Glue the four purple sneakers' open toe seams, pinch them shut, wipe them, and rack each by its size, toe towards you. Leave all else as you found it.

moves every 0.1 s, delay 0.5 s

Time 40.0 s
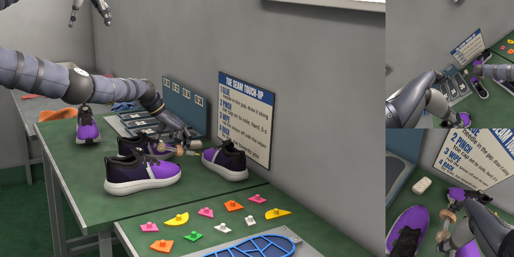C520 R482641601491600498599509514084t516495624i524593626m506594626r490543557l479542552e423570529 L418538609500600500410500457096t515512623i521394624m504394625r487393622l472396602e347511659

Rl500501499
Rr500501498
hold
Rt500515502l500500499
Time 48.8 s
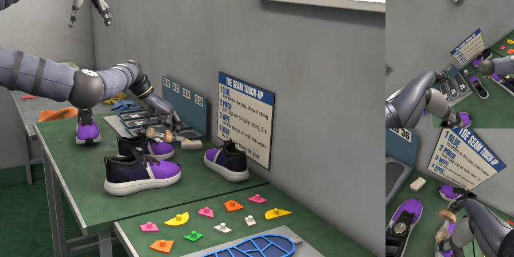C520 R472622590492600498599509514081t515496624i524592625m506592626r490541561l479540555e435566509 L418538609500600500410500457096t515512623i521394624m504394625r487393622l472396602e347511659

R486495485
R492498492t499505500
R497499497
hold
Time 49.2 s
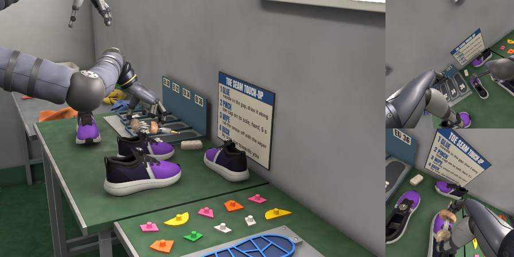C520 R463612579492600498599508514081t515496624i524592625m506592626r490541561l479540555e438564495 L418538608500600500410500457096t515512623i521394624m504394625r487393622l472396602e347511659

R500500500
hold
B501500503
B505500511
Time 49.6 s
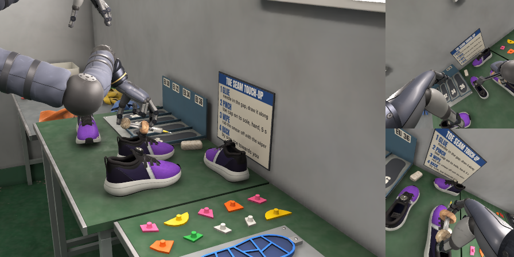C520 R456609573491600498599509514081t515496624i524592625m506592626r490541561l479540555e439564489 L418538608500600500410500457096t515512623i521394624m504394625r487393622l472396602e347511659

B511500522
B516500533
R501501504 B521501543
L501501504 B526501552
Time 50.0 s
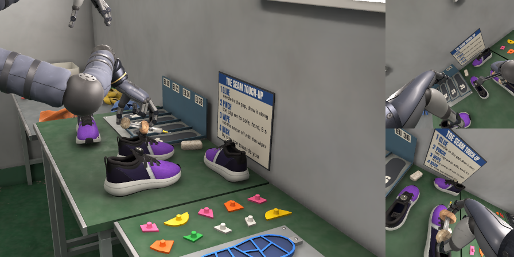C520 R456609573491600498599509514081t515496624i524592625m506593626r490541561l479540555e439564489 L418538609500600500410500457096t515512623i521394624m504394625r487393622l472396602e347511659

B530502560
Rt501505501 B532502566
R499500501 L499500501 B535502572
B537503575
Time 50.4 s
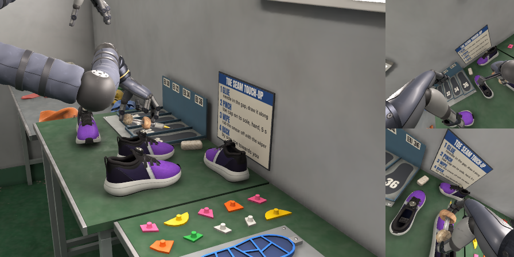C520 R457609584491600497597509521081t515496624i524592625m506593626r490541561l479540555e444564497 L417538617500600500413500451096t515512623i521394624m504394625r487393622l472396602e343511662

B539503579
B540503579
B540503578
B538503578
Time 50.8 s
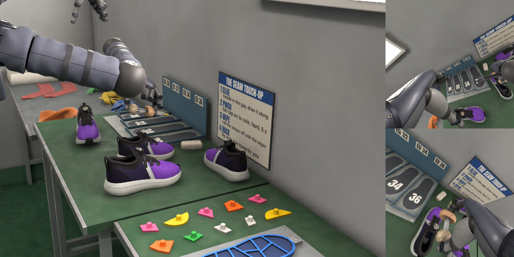C520 R456609616492600496592509539081t515496624i524592625m506593626r490541561l479540555e459564526 L410538641500600500424500435096t515512623i521394624m504394625r487393622l472396602e330511671

B536503574
L498499498 B534503568
B531502562
B527502554
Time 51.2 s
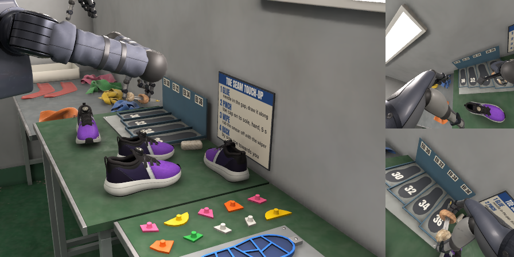C520 R446609655493600494580509559081t515496624i524592625m506593626r490541561l479540555e470564567 L396538668500600500441500419096t515512623i521394624m504394625r487393622l472396602e311511678

B523502546
R501499498 B519501537
B514501526
L501499498 B508501517
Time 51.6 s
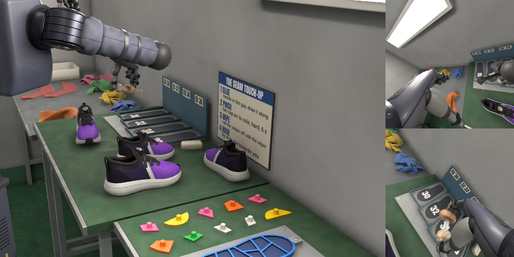C520 R429609687495600492565509575081t515496624i524592625m506593626r490541561l479540555e471564608 L377538689500600500460500408096t515512623i521394624m504394625r487393622l472396602e292511680

R502499498 L503499497
L502499497
hold
hold
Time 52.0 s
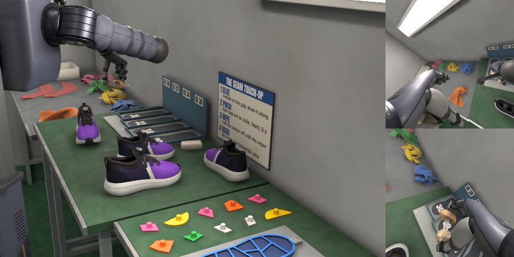C520 R416609705496600492555509583081t515496624i524592625m506593626r490541561l479540555e468564634 L364538700500600500472500404096t515512623i521394624m504394625r487393622l472396602e280511680

hold
hold
hold
hold
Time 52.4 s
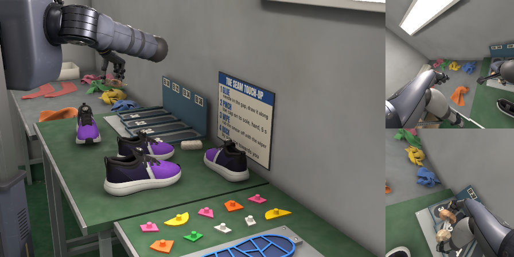C520 R415609707496600492553509584081t515496624i524592625m506593626r490541561l479540555e467564639 L363538701500600500474500403096t515512623i521394624m504394625r487393622l472396602e278511680

hold
R502501496500496500500
R504502493500492500500
R507504488500487500500
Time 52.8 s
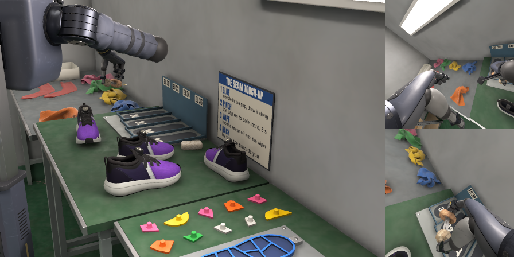C520 R414609707496600492553509584081t515496624i524592625m506593626r490541561l479540555e467564639 L362538701500600500474500403096t515512623i521394624m504394625r487393622l472396602e277511679

R509505483500481501500
R512507477500476501500
R514508474500472501500
R514509473500471501500
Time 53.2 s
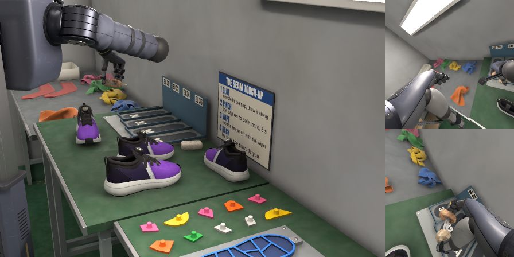C520 R415609706496600492550509586081t515496624i524592625m506593626r490541561l479540555e467564638 L362538701500600500475500403096t515512623i521394624m504394625r487393622l472396602e277511679

R514508473500471500500e527490464
R514508473500470500500e524486466
R514508474500470501500e520488467
R515509474499471501500
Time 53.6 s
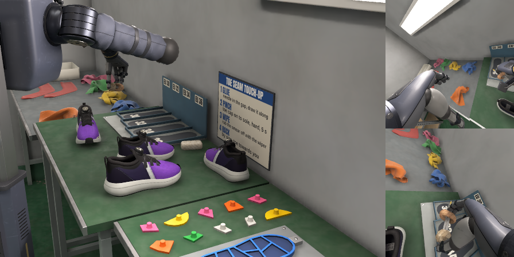C520 R419612698498600491522510597081t515496624i524592625m506593626r490541561l479540555e477564629 L362538701500600500474500403096t515512623i521394624m504394625r487393622l472396602e277511679

R515509473499471501500
R515508473500470501500
R514508474500470501500
R514509474500470500500
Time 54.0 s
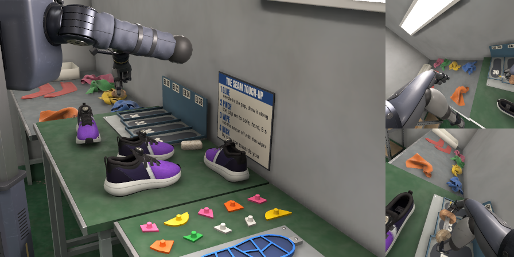C520 R425615686502600491478510597081t515496624i524592625m506593626r490541561l479540555e488560614 L362538701500600500474500403096t515512623i521394624m504394625r487393622l472396602e277511679

R514509474500470500500
R515509473500470500500
R515509473500470500500
R514509473499470501500
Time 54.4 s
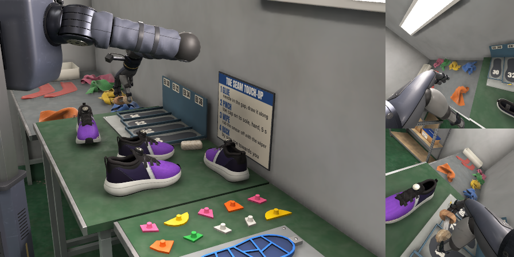C520 R432619675504600492439509578081t515496624i524592625m506593626r490541561l479540555e495556601 L362538701500600500474500403096t515512623i521394624m504394625r487393622l472396602e277511679

R514508474499471501500
R511511477500474500500
R509513481500478500500
R504517485500484500500
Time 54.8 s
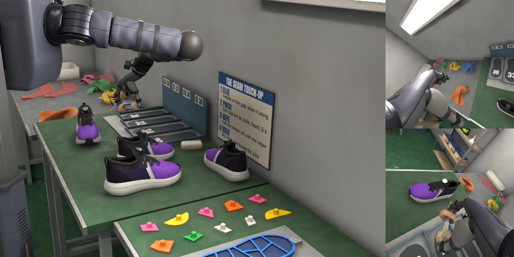C520 R438623664507600494411509545081t515496624i524592625m506593626r490541561l479540555e497554593 L362538701500600500474500403096t515512623i521394624m504394625r487393622l472396602e277511679

R501519490500489500500
R498519495e498504507
R496518498
R496514500500500500500
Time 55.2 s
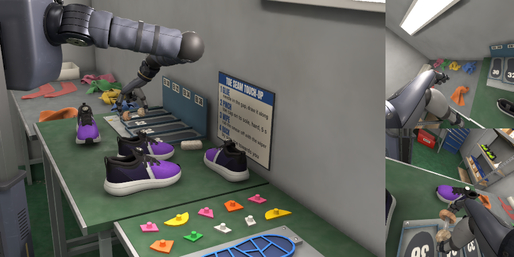C520 R443627654508600497401508510081t515496624i524592625m506593626r490541561l479540555e498554590 L362538701500600500474500403096t515512623i521394624m504394625r487393622l472396602e277511679

R497509500
R499504500
hold
hold
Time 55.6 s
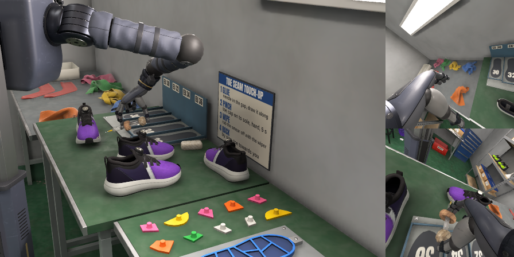C520 R444635650508600498401508493081t515496624i524592625m506593626r490541561l479540555e497556591 L362538701500600500474500403096t515512623i521394624m504394625r487393622l472396602e277511679

hold
R496500499t499507501i500497500m500497499
R491502498r500501499
R487503496t500508501r500501498l500500499
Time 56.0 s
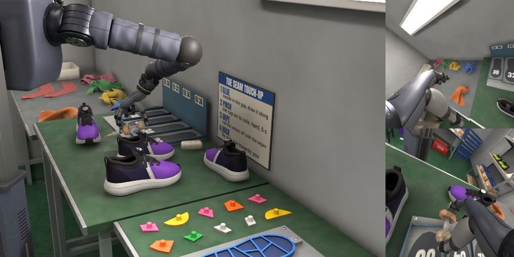C520 R443639650508600498401508493081t515496624i524592625m506593626r490541561l479540555e496558592 L362538701500600500474500403096t515512623i521394624m504394625r487393622l472396602e277511679

R485503496
R487502498
R491501500m500496500
R495500501t501507501i500496500
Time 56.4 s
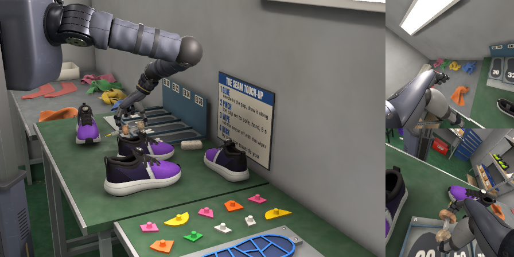C520 R442639649508600498401508493081t515496624i524592625m506592625r490541561l479540555e496558592 L362538701500600500475500403096t515512623i521394624m504394625r487393622l472396602e277511679

R497500500
R498500500
hold
hold
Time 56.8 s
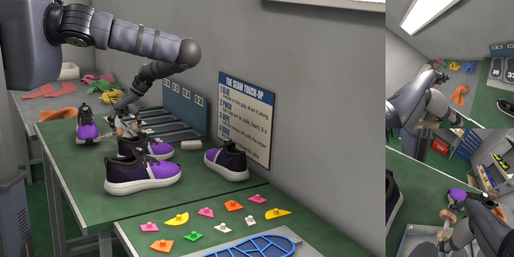C520 R436640648508600498401508493081t515497624i524592625m506593625r490542559l478540554e496559593 L362538701500600500475500403096t515512623i521394624m504394625r487393622l472396602e277511679

hold
R499500499t500512502i499495501m500495500r500500499l500501499
Rt500515502i499493501m500493500r500501498l500501498
R499499499
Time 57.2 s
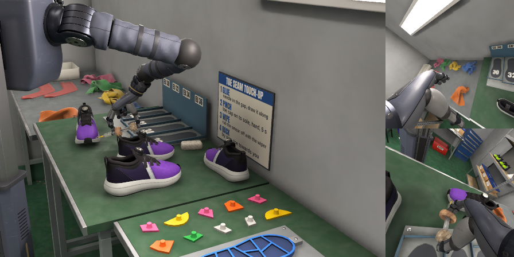C520 R435640648508600498401508493081t515496624i524592625m506592625r490542559l478540554e495560594 L362538701500600500474500403096t515512623i521394624m504394625r487393622l472396602e277511680

Rt500515501i500492500m500492499r500501498l500501498
Rr500501498
hold
Rt501514501i499494500m500494500
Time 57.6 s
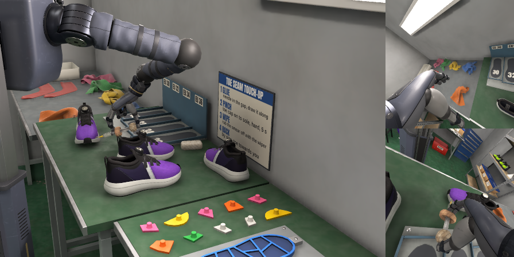C520 R435640648508600498401508493080t515497624i524592625m506592625r490542559l478541553e495560594 L362538701500600500474500403096t515512623i521394624m504394625r487393622l472396602e277511680

R499500500t501512501m500495500
Rt500510501i499495500m500496500
Rt500509501i500495501
Rt500509501i500496501
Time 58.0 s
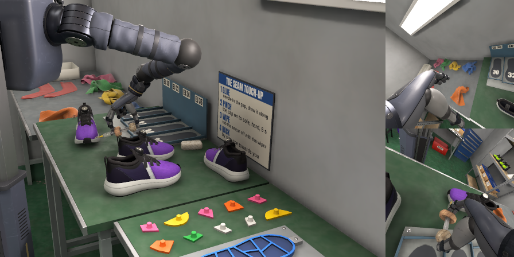C520 R435640648508600498401508493079t515497624i524591625m506591625r490543556l478542551e495560594 L362538701500600500474500403096t515512623i521394624m504394625r487393622l472396602e277511680

Rt500508501
Rr500499501l501499501
Rm500496500
Rt500508501
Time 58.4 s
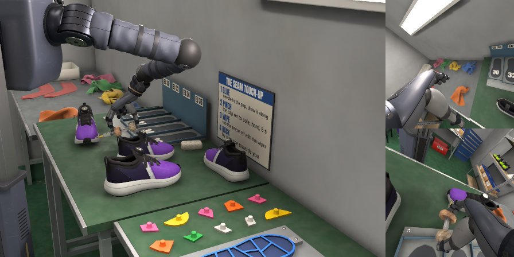C520 R435640648508600498401508493079t515497624i524591625m506592625r490543556l478542551e495560594 L362538701500600500475500403096t515512623i521394624m504394625r487393622l472396602e277511680

Ri500497500r500500501
Rt500509501i500496500l500500501
R499500502t500513501i499494500m500494500
R499501505t500514501i499493500r500500499l500501499
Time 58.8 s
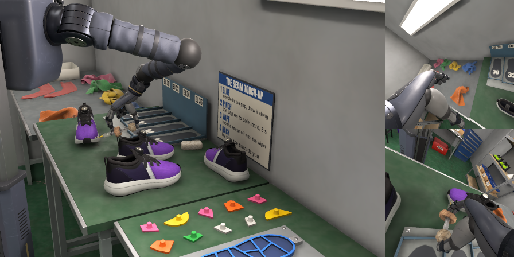C520 R435640648508600498401508493079t515497624i524591626m506592625r490543556l478542551e495560594 L362538701500600500474500403096t515512623i521394624m504394625r487393622l472396602e277511679

R500500505t501514501r500501498
Rm499493499
R500500500
hold
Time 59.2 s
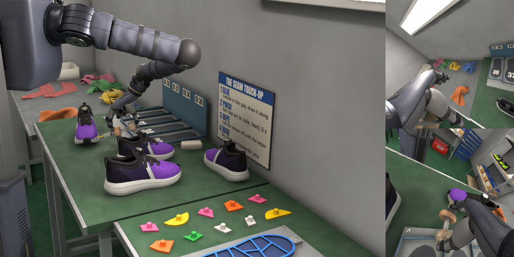C520 R434640648508600498401508493079t515497624i524591625m506592625r490542558l478541552e495560594 L362538701500600500474500403096t515512623i521394624m504394625r487393622l472396602e277511679

hold
hold
Rt500513501i500494500m500495500
R499499501t500511501i500495500m500496500
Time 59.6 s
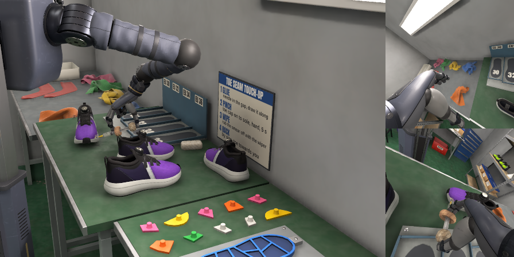C520 R434640650508600498401508493079t515497624i524591625m506591625r490543556l478542551e495561596 L362538701500600500475500403096t515512623i521394624m504394625r487393622l472396602e277511679

Rt500510501i500496500
Rt500509501
Rt500508501
Rm501496500r500499501
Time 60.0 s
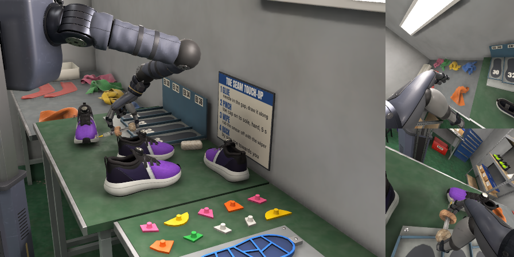C520 R434640650508600498401508493078t516497624i524591625m506591625r490543556l478542551e495561595 L362538701500600500474500403096t515512623i521394624m504394625r487393622l472396602e277511679

R500500500t499509501l501499501
R500500502t499513501i500494501m500494500
R500501504r499501499
R500500504t501514501i499493500m500493499l500501499
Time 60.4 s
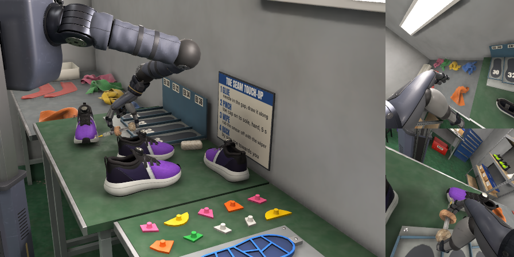C520 R434640650508600498401508493079t516497624i524591625m506591625r490543556l478542551e495561596 L362538701500600500474500403096t515512623i521394624m504394625r487393622l472396602e277511679

hold
hold
hold
R499500500
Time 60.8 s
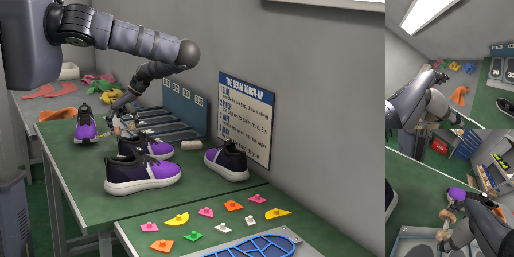C520 R434640650508600498401508493079t515498624i524591625m506591625r490542557l479541552e495561596 L362538701500600500474500403096t515512623i521394624m504394625r487393622l472396602e277511679

R499501501t500511501i500495500m500495500
Rt500510501m500496500
Rt500509501i500496501
hold
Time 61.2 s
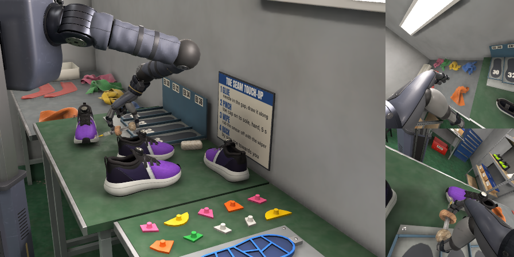C520 R434640651508600498401508493078t515498624i524590625m506591625r490543556l478542551e494561597 L362538701500600500474500403096t515512623i521394624m504394625r487393622l472396602e277511679

Rt500508501m500496500r500499501l500499501
R500499500t500510501m500495500
R500500503t500513501i499493500m500494500
R500500505t500514501m500493500r500501499
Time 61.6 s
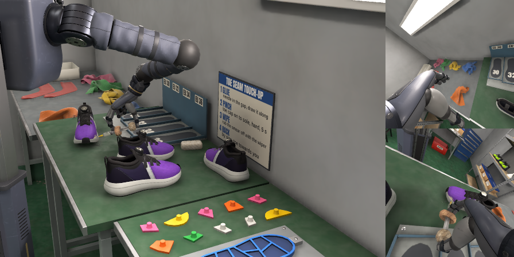C520 R434641652508600498401508493078t515497624i524590625m506591625r490543556l478542551e494561597 L362538701500600500474500403096t515512623i521394624m504394625r487393622l472396602e277511679

R500500504l501501499
Rt501514501
hold
hold
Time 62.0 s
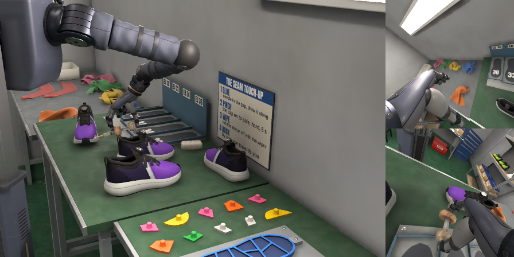C520 R434641652508600498401508493078t515497624i524591626m506591625r490542557l478541552e494561597 L362538701500600500474500403096t515512623i521394624m504394625r487393622l472396602e277511679

R499500501t501512501i500495500m500495499
R499500502t500511501m500495500
Rt500510501i500496500m500496500
Rt500509501
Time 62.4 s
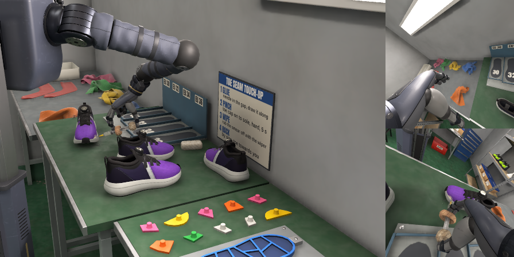C520 R434641653508600498401508493078t515498624i524590625m506591625r490543556l478542551e494562598 L362538701500600500475500403096t515512623i521394624m504394625r487393622l472396602e277511679

Rt501508501l500499501
Rr500499501
Rt501509501
R499499499t500514501i499494500m500494499
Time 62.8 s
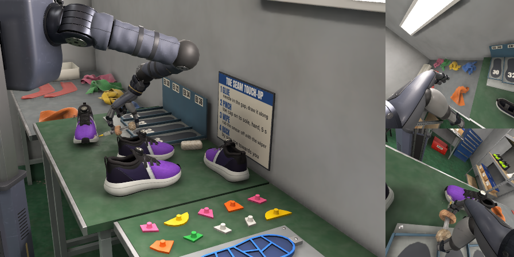C520 R434641653508600498401508493078t515498624i524590625m506591625r490543556l478542551e494562598 L362538701500600500474500403096t515512623i521394624m504394625r487393622l472396602e277511679

R498499499r500501499
Ri499493500m500493499l500501499
Rt500514501
hold
